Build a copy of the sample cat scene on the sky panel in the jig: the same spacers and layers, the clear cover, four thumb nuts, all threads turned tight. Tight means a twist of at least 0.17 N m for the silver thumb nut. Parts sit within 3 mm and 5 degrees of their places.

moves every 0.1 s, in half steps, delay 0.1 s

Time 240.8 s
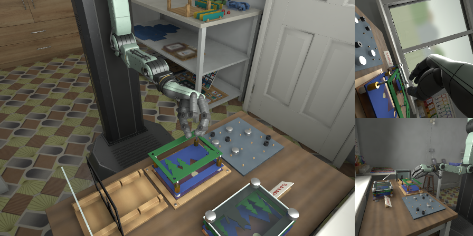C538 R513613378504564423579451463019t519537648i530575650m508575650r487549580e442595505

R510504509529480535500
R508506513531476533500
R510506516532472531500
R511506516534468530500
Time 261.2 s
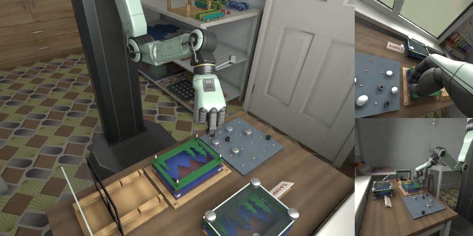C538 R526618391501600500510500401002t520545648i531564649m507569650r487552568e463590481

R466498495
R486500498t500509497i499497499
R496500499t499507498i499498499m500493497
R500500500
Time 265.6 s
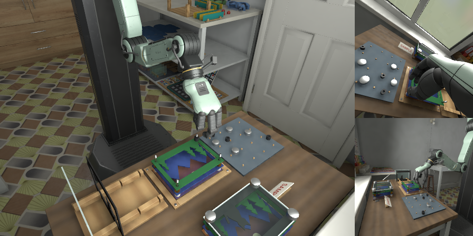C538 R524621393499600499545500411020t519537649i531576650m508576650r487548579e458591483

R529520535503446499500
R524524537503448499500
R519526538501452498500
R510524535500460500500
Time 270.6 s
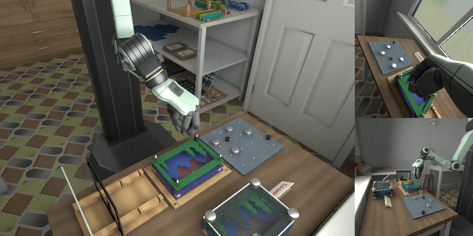C538 R502614382501600500591499459004t519545648i531568650m508568650r487552567e452588467

R429512441
R444518452
R464516469
R480510483
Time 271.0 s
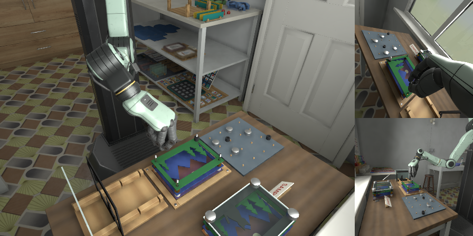C538 R487616369501600501591500459004t519545648i531568650m508568650r487552567e448584458

Rt500510497m500494497
Rt500508498i499496499m500495498
hold
hold
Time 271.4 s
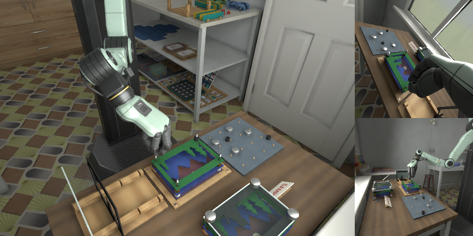C538 R484617367500600500591500459005t519544649i531568650m508568650r487552567e447583457

Ri499496498
hold
hold
R499508502
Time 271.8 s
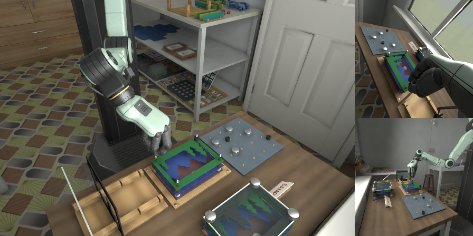C538 R485617367500600500591500459005t519544649i531568650m508568650r487552567e447583457

R499518502
R498520499
R498520499
R500526500
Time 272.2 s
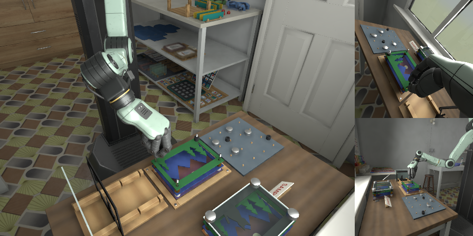C538 R484620367500600500591500459005t519544649i531568649m508568650r487552567e447584458

R502528501
R500524500
R500520500
hold
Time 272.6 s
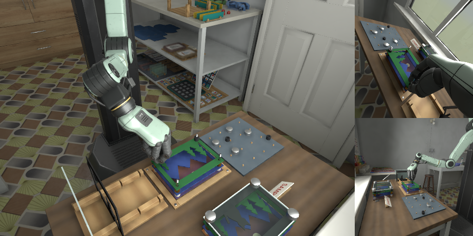C538 R484626367500600500591500459005t519544649i531568649m508568650r487552567e447584459

R500502500
hold
hold
Rt500504499i500498500m500497499
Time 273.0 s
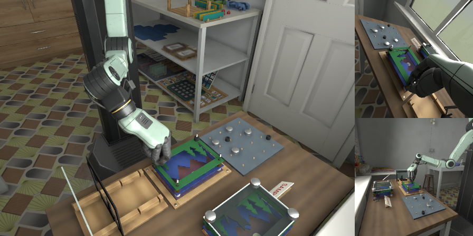C538 R484628367500600500591500459005t519544649i531568649m508568650r487552567e447584459

Rt499500500i500499500m500499500
Rt500499500i500501500m500501500
hold
Rt500499500i500502500m500501500
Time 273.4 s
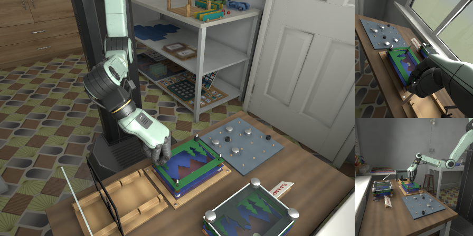C538 R484628367500600500591500459008t519542649i531569650m508569651r487552567e447584459

Rm500501500
Rt500495500i500505500m500506500r500500501
Rt500495499i500506500m500507499r500498505
Rm500505499r500497508
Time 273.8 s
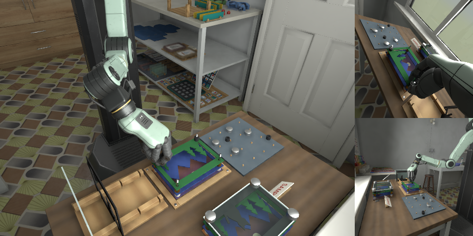C538 R484628367500600500591500459014t519539649i531572650m508573650r487552568e447584459

Ri500502500m500501500r500497508
Rr500499506
Rr500500504
hold
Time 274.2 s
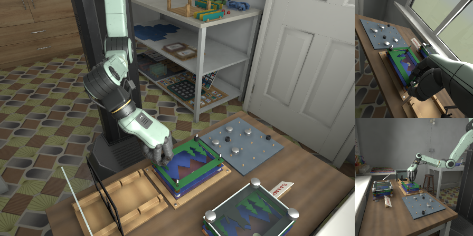C538 R484628367500600500591500459020t519537648i531576650m508576650r487549578e447584459

hold
R500494500
R500480500
R516468508500502500500
R545460517500508500500
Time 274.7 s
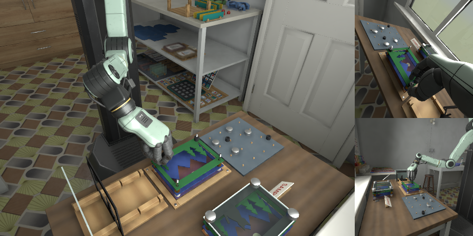C538 R484626367500600500591500459020t519537648i531576650m508576650r487549579e447584459

R571468527500512500500
R591480536500514500500
R599494539500516500500
R601500537500516500500
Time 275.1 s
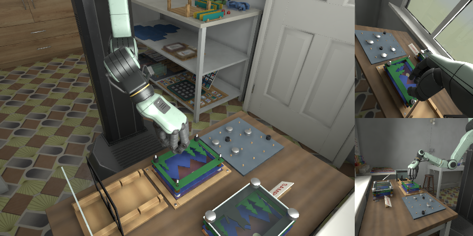C538 R499619373500600500587500452020t519537648i531576650m508576650r487549579e452586463

R599504539500514500500
R599506537500514500500
R601508537499514497500
R601510539499512497500
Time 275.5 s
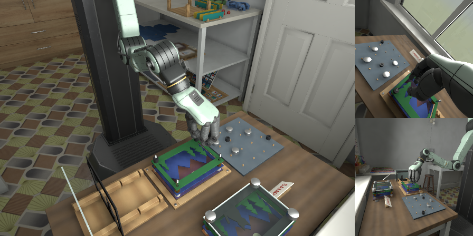C538 R521620381499600500581501441020t519537648i531576650m508576650r487549579e459587469

R599512539501512498500
R599512537501514498500
R599514537498514499500
R599516539498512499500
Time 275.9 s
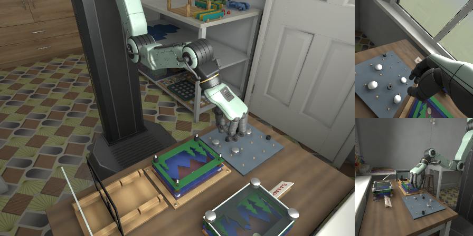C538 R543622389500600501574501433020t519537648i531576650m508576650r487549579e467586471

R599516539498514499500
R598518536501514498500
R594520535501514498500
R588520533498514499500
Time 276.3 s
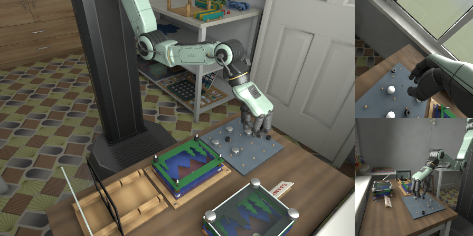C538 R566626398499600500567501426020t519537648i531576650m508576650r487549579e478583472

R571518527498512499500
R546514519499510497500
R522508509
R508504502500502500500
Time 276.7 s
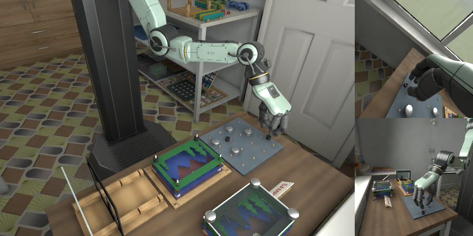C538 R581630404500600500559500420020t519537648i531576650m508576650r487549579e488578473

R501500498
hold
hold
hold
R501506498
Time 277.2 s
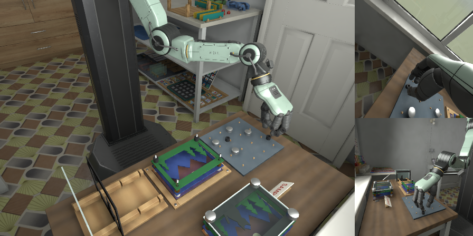C538 R582630404500600500559500419020t519537648i531576650m508576650r487549579e489578473

R501516496
R500526494
R499530496
R501526498
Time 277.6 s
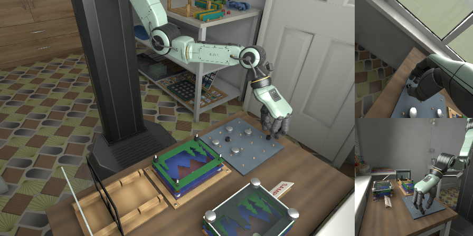C538 R583634403499600500559500419020t519537648i531576650m508576650r487549579e490578473

R500520500
hold
hold
R500500500i500499500m500497499
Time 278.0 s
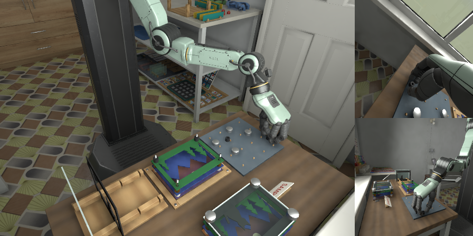C538 R583638403500600500559500419020t519537648i531576650m508576650r487549579e490578472

Rt500503500i500496500m500494499
Ri500496500
R500500500i500495500m500496500
Rt500503500i500495500m500496500
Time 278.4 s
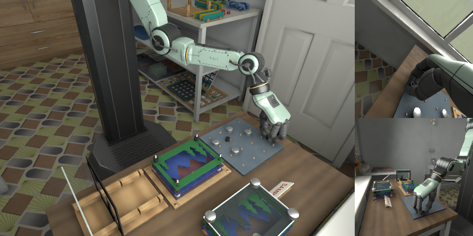C538 R583638403500600500559500419014t519539648i531573650m508571649r487549579e490578472

Ri500495500m500496500
Rt500503500i500495500m500496500
Rt500498500i500495500m500501500
Rt500501500i499499500m500499500
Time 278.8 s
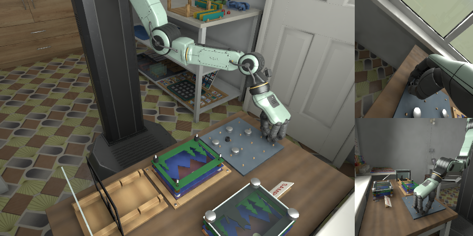C538 R583638403500600500559500419007t519540648i531567650m508567650r487549579e490578472

Rt501507498i499498498m500497498r500500499
Rt501511497i499498498m500496498r500500496
Rt501508498
Rt501507498i499496499r500500497
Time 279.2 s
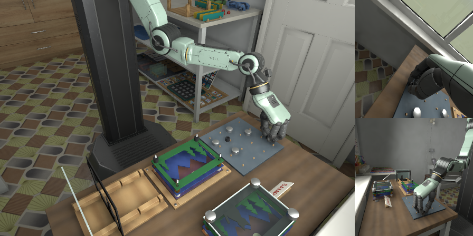C538 R583638403500600500559500419006t519541648i531566650m508566649r487549578e490578472

Rr500500497
Rr500500497
Rr500500497
Rr500501497
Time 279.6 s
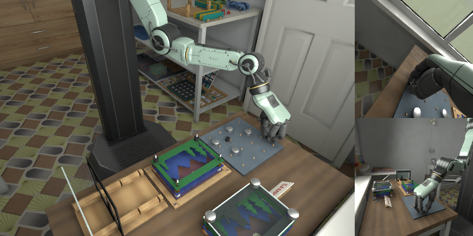C538 R583638403500600500559500419005t520542648i531566650m509566649r487549573e490578472

hold
R500498500r500501497
R500488500
R495478496
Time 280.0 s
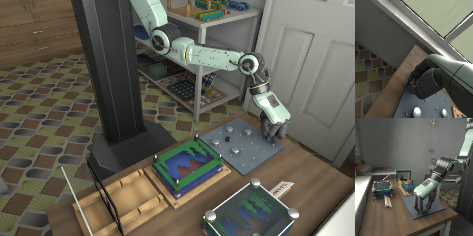C538 R583638403500600500559500419005t520542648i531566650m509566649r487550570e490578472

R476468484r500502499
R456462469
R438462457
R426466450t500509497m499496498
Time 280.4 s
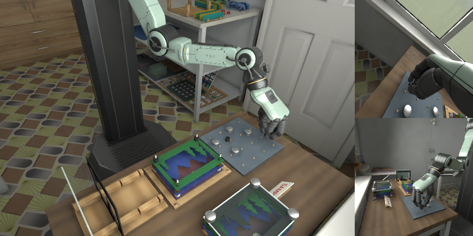C538 R578631399500600499559500419005t520542648i531566650m509566649r487552568e486579472

R423470447t501510497i499495498m499495498
R423472447t501510497
R423474445t501510497i499494498
R423474445t501508498i499495499
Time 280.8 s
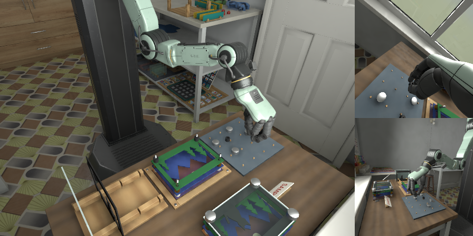C538 R561624388500600500559500419005t519542648i531566650m508566649r487552568e478582469

R421478445t501510497i499495498
R421480447
R428484451
R437488456
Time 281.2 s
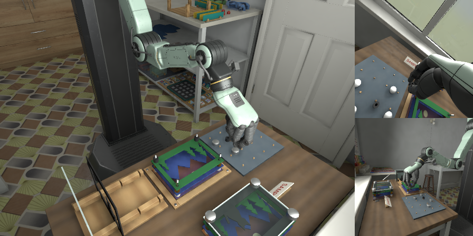C538 R543619376500600500559500419005t519542648i531566650m508566649r487552568e472582465

R456494469
R475498481
R488500492
hold
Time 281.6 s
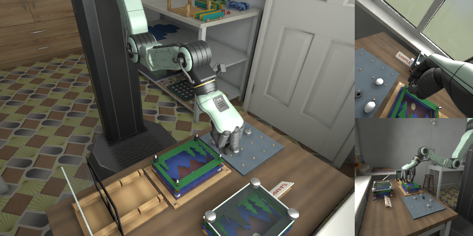C538 R533618369500600500559500419004t519542648i531566649m508566649r487552568e468582462

hold
R500500500
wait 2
R501508498
R501516498
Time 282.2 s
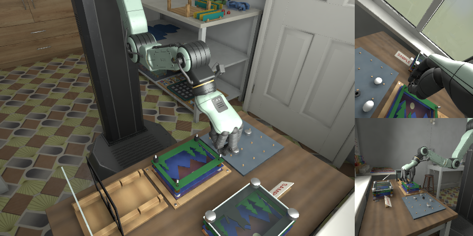C538 R532618368500600500559500419004t519542648i531566649m508566649r487552568e468582461

R501520498
R500522500
R500526500
R500528500
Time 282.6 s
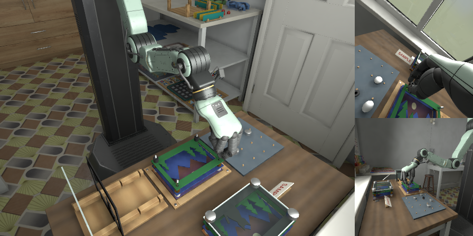C538 R532622368500600500559500419004t519542648i531566649m508566649r487552568e468582462

R500524500
R500520500
hold
R500502500
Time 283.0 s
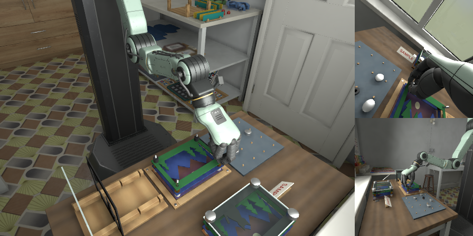C538 R532627368499600500559500419004t519542648i531566649m508566649r487552568e467583462

hold
hold
Rt500505499i499497499m500497499
Rt500501500i500499500m500499500
Rt500499500i500501500m500501500
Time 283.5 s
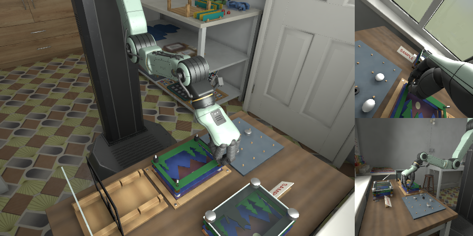C538 R532628368500600500559500419005t519542648i531566649m508566649r487552568e467583463

hold
Rt500499500i500501500m500501500
Ri500502500m500502500
Rt500495500i500506500m500506500r500500501
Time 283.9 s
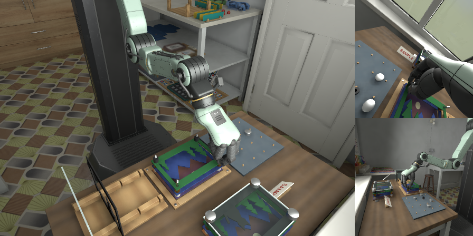C538 R532628368500600500559500419008t519540648i531568650m508568650r487552568e467583463

Ri500507500m500508500r500498505
Rm500506500r500497508
Rt500499500r500497508
Rt501501500i499501500r500499506
